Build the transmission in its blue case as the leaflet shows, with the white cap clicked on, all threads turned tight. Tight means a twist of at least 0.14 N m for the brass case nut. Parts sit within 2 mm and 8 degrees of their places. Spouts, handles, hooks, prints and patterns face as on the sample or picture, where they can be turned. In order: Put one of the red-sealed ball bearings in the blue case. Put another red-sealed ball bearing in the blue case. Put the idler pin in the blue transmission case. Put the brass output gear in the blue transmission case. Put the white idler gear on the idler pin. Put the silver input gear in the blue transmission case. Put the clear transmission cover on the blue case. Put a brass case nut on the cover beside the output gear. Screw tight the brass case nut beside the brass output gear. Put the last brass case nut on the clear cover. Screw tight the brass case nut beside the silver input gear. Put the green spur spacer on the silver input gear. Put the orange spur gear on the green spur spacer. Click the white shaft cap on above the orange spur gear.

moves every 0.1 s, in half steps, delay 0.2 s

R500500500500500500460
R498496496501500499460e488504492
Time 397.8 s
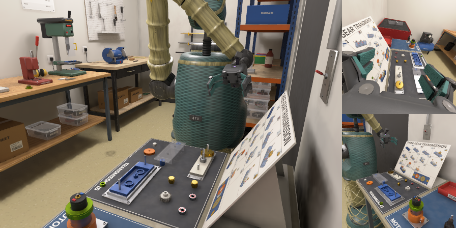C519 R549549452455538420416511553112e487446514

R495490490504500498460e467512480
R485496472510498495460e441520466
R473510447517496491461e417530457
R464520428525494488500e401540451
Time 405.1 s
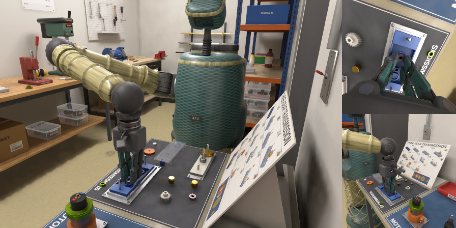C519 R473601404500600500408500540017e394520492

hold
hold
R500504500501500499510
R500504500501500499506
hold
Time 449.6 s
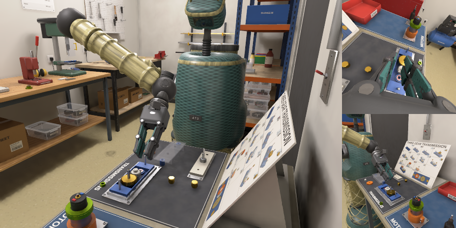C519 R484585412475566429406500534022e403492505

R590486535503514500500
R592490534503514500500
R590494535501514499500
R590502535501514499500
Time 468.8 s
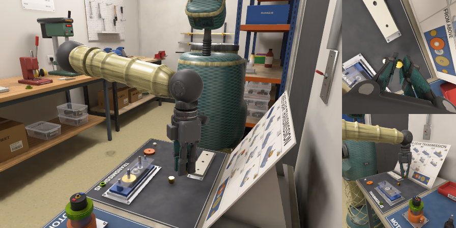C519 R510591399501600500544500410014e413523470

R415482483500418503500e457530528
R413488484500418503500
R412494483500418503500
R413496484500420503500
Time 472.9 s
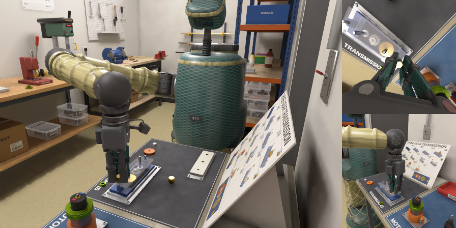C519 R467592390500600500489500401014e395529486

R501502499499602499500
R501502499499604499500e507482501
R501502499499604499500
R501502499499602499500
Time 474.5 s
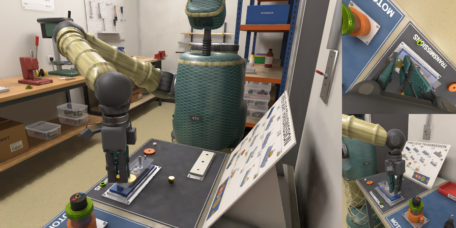C519 R467593390499600501507500600014e406504489

hold
R501502499499502501500
hold
R501498501500498500500
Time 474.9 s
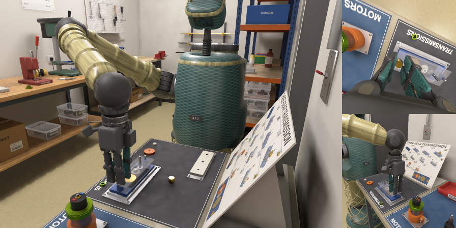C519 R467593390500600500530500595024e407502489

R501498501500472500500
R500500500500440500500e482528499
R500500500500416500500
R499500499501404501500
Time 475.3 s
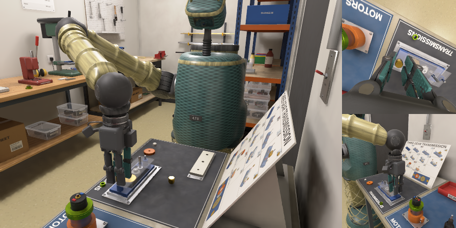C519 R467593390499600500522500597024e407502489

R501498499501400501500
R503500500501398501500
R501500499500396500500e480538495
R500500500500396500500
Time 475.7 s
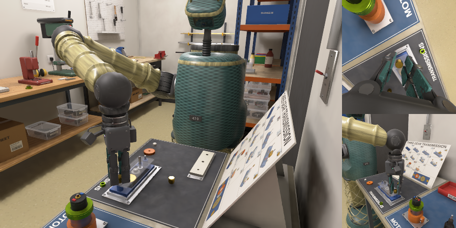C519 R467593390499600500454499589024e403510489

R500500500500398500500
R501500501500398503500
R503500500501398501500
R501500499501398501500e490532493
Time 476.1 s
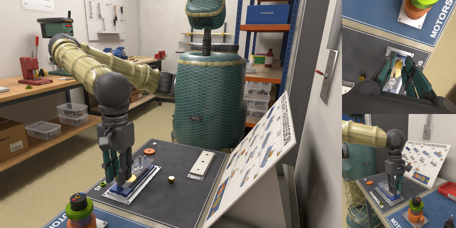C519 R467592390500600500405500531024e399517488

R500500500500396500500
R501500501500398500500
R501498501501398501500
R501500501501398501500
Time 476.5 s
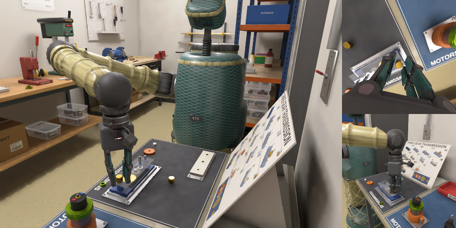C519 R468593390500600500411500454024e397523487

R500500500501396501500
R500500500500396500500e493528496
R501498501500396500500
R501500501500398503500
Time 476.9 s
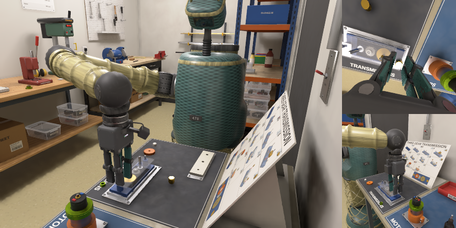C519 R468593390500600500469500405024e395527486

R501500501500398503500
R500500500501398501500e494522497
R500500500501396501500
R500500500501398501500
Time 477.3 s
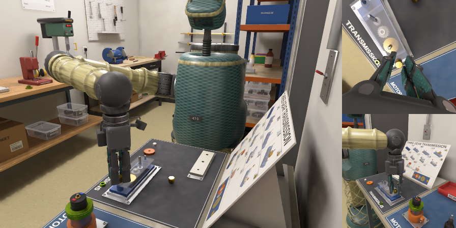C519 R468592390499600500546500411024e394532486

R500498500500396500500
R500500500500396500500e494524497
R500500500501408501500
R500500500501426501500
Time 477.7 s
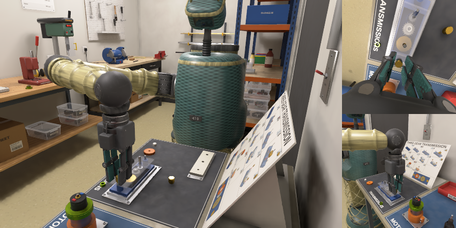C519 R468592390500600500595500470024e393536485

R501500501499448501500
R501500501500472500500
R500500500500490500500
hold
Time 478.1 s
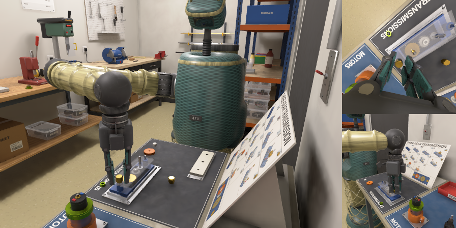C519 R468592390500600500596500527024e393539485

R500498500500500500500
R500498500
R500500500500500500483
hold
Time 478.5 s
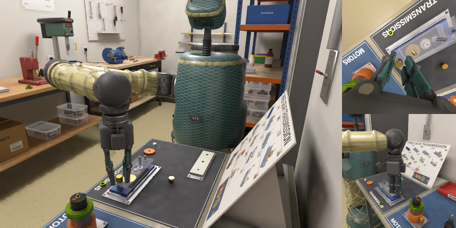C519 R467592390500600500595500531024e393539485

hold
hold
hold
R501500501500520500500
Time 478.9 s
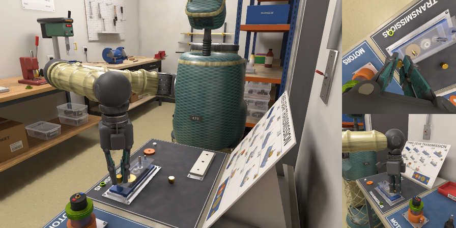C519 R467592390500600500595500531014e393539485

R503504500500554500500
R503504500500580500500e501492501
R503504500500594500500
R503504500499600499500
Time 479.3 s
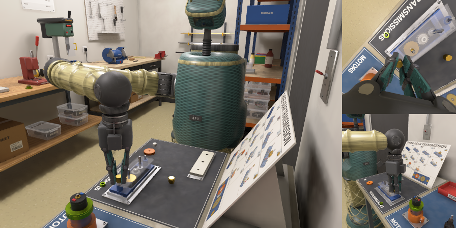C519 R467592390500600500600500504014e393538485

R503504500499604499500e503490500
R503504500500604497500
R503504500500604497500
R503504500499604499500
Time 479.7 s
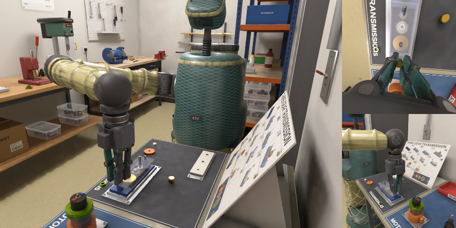C519 R467592390499600500575501434014e393535485

R503504500499602499500
R503504500499602499500
R504504498499604499500e506486500
R504504498499604499500
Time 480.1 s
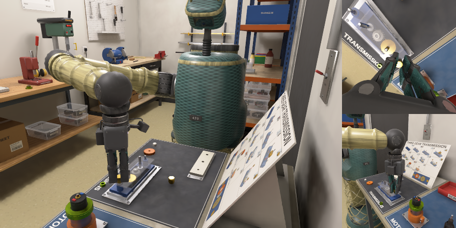C519 R467592390499600500507500400014e394531486

R503504497499604499500
R503504497499604499500
R501504499497604497500
R501504499497604497500
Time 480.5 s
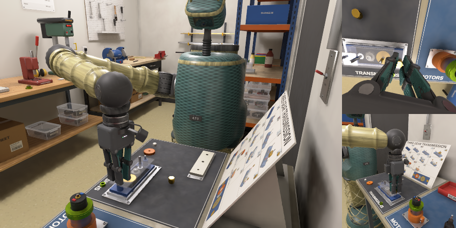C519 R467592390499600501434500425014e396526486

R501504499499602499500
R501504499499602499500e509480503
R501504499499604499500
R501504499499604499500
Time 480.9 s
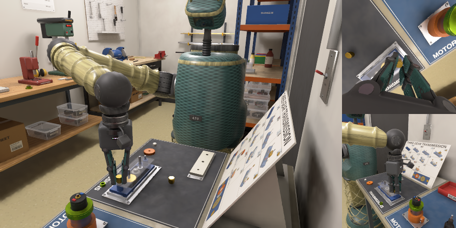C519 R467592390500600500400500493014e398520487

R501504499499604499500
R501504499499602499500e513474501
R501504499500604500500
R501504499499604499500
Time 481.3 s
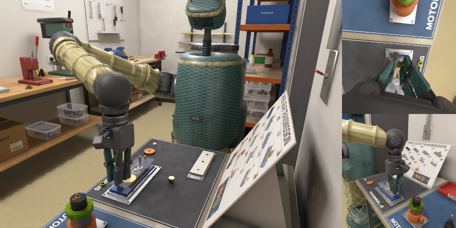C519 R467593390500600500425500566014e400514488

R501504499499602499500
R501504499499594499500e517472502
R501504499500580500500
R501504499500558500500
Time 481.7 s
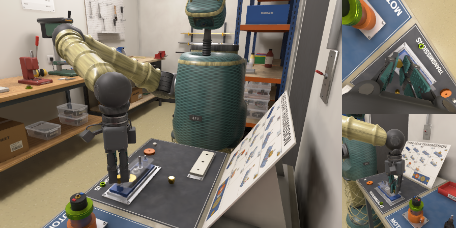C519 R467593390500600500493500600014e404507489

R501504499500532500500
R501504499500514500511
hold
hold
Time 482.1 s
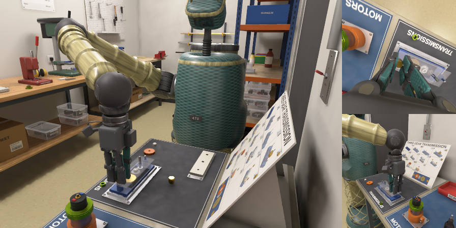C519 R467593390499600500530500596014e407503489

hold
R501498501500484500500
R501498501500454500500
R500500500500426500500
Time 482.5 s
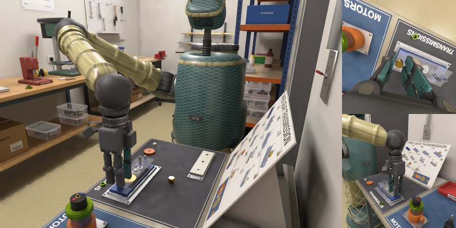C519 R467593390500600500529500596025e407503489

R499500499500408500500e479536496
R500500500500398503500
R500500500500396503500
R503498500501398501500e483536495
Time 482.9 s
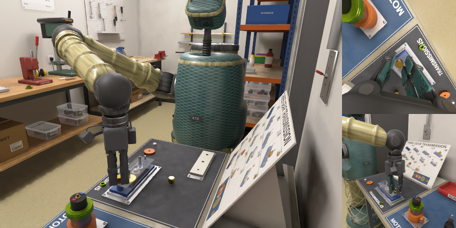C519 R467593390500600500471500596025e403508489

R501500499501398501500
R500502500500398500500
R500498500500396500500
R503498500501396501500
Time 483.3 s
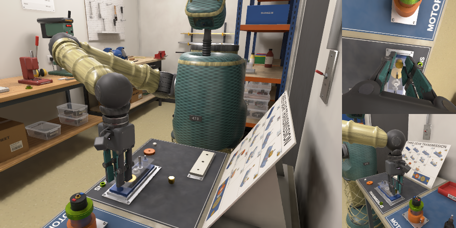C519 R467593390499600500412499547025e400516488

R503500500501396501500
R503502500501398501500e489532495
R500500500500398500500
R500500500500398500500
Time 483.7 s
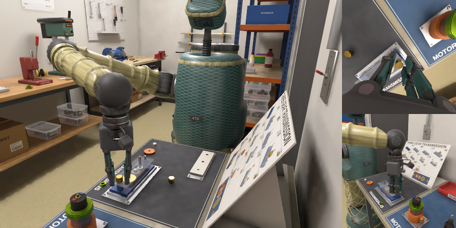C519 R468593390500600500405500470025e398521487

R501500501501398501500
R501498501500396503500
R500500500501398501500e493526496
R500498500501396501500
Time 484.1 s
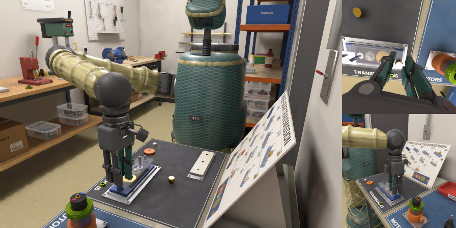C519 R468593390500600500453500412025e396527486

R501500501501398501500
R501500501500398500500
R501500501500396500500
R500500500501396501500e496524496
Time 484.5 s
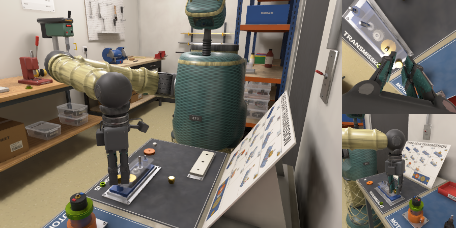C519 R468593390500600500529500404025e394531486

R500500500500396503500
R500498500500398503500
R499498501501398501500
R500500500501402501500e496518499
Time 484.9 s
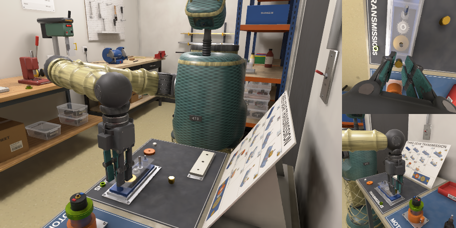C519 R468593390499600500589500454025e393536485

R500500500500418500500
R500500500500438500500
R500500500500464500500
R503500500501484501500
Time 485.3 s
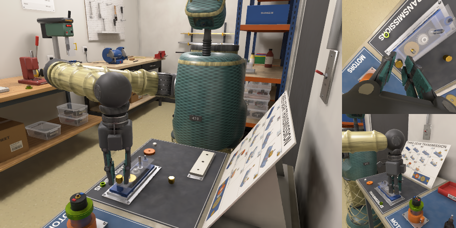C519 R467592390500600500598500519025e393539485

R501500499501494501500
hold
hold
R501500501500500500482
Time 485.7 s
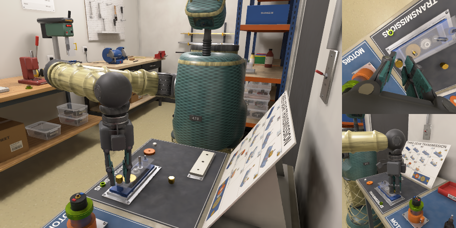C519 R467593390499600501595500532025e393539484

hold
hold
hold
R501498499500502500500
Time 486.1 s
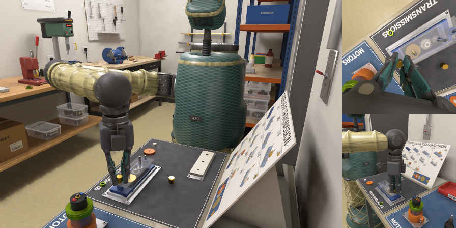C519 R467593390500600501595500532015e393539484

R500500500499524499500
R500502500499556499500e499500501
R501504499500582500500
R503504500500596500500
R503504500499602499500
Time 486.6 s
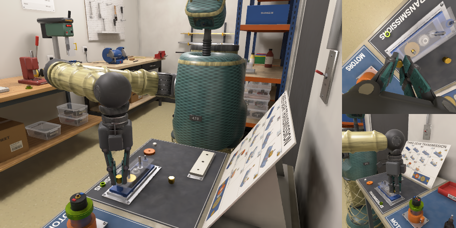C519 R467593390500600500599500511014e393539485

R503504500499602499500
R503504500499602499500e503486503
R503504500499604499500
R503504500499604499500
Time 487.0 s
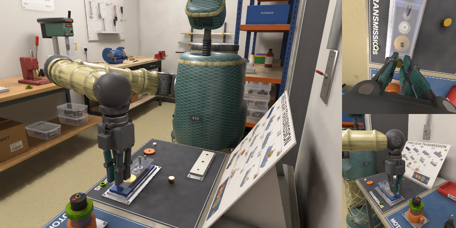C519 R467593390500600500580500440014e394535485

R504504498499604499500e503484503
R504504498499602499500
R504504498499604499500
R504504498497602497500
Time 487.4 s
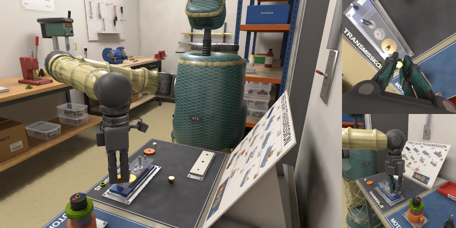C519 R467593390499600500514500401014e395531486

R503504497497602497500e502486504
R503504497497604497500
R503504497499604499500
R503504497499602499500
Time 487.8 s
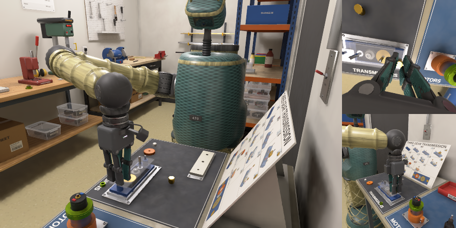C519 R467593390499600501440500420014e396527486

R503504497499602499500
R503504497499604499500e507480504
R503504497497604500500
R503504497496604499500
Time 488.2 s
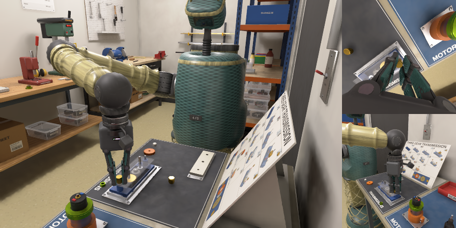C519 R467593390499600501401499486014e398521487

R501504499496604499500
R503504497499602499500
R501504499499602499500e513476501
R501504499499604499500
